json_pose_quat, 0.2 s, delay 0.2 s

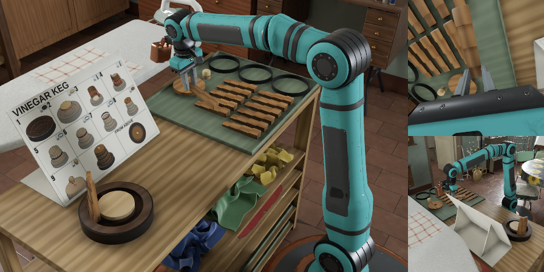R 728 -102 114, -3 -13 -99, 11 99 -13, 25. Camera -172 965 938, 49 -63 -60, -79 -62 0
{"arm": {"position": [0.728, -0.102, 0.114], "rotation": [0.014, -0.054, -0.996, 0.065], "gripper": 0.025}}

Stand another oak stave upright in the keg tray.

{"arm": {"position": [0.723, -0.102, 0.144], "rotation": [-0.126, -0.146, -0.972, 0.131], "gripper": 0.014}}
